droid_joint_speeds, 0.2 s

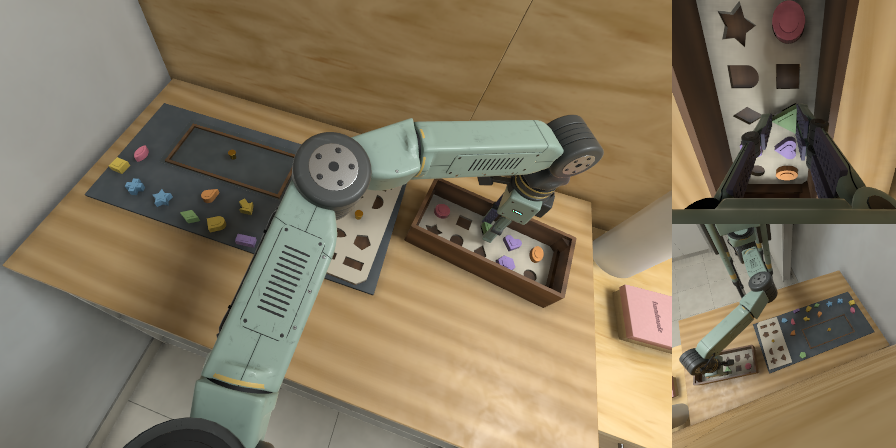R joints -6 105 99 70 73 86 -143, 771 -305 45, 0 0 -100, 99 -17 0, 30. Torso joints 617. Base. Camera 321 -78 660, 48 12 -87, 33 -94 5

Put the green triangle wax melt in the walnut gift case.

[-0.01, -0.03, 0.02, 0.01, 0.02, -0.03, 0.00, 1.00, 0.000, 0.000, 0.000, 0.00]
